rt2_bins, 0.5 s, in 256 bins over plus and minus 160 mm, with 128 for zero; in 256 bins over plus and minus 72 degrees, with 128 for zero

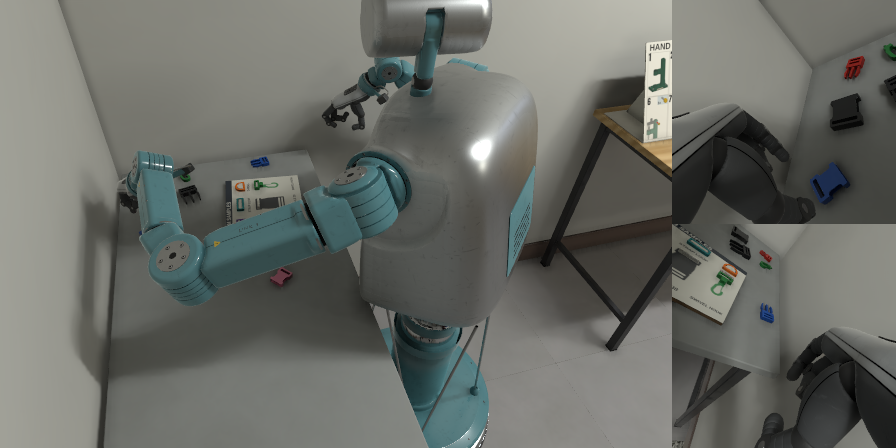R 416 -282 104, 0 0 -100, 94 34 0, 26, tips 16 18 107, 16 75 107, 6 44 74. L 655 255 78, 7 -1 -100, -100 7 -7, 30, tips 15 -15 125, 15 -77 126, 7 -43 74. Base. Camera -161 792 852, 36 -65 -67, -86 -50 2

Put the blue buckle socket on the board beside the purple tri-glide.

0 128 128 128 128 128 128 187 128 128 128 128 128 128 128 128 128 135 128 98 128 134 128 182 128 126 128 128 128 128 127 128 128 128 128 128
